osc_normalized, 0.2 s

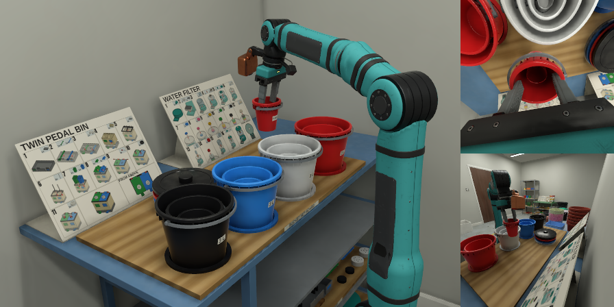R 594 -272 280, 18 -1 -98, 5 100 0, 55. Camera -248 1043 722, 56 -74 -37, -80 -59 -4

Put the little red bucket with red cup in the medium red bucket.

[-0.153, -0.186, 0.027, 0.000, 0.000, 0.000, -0.08]
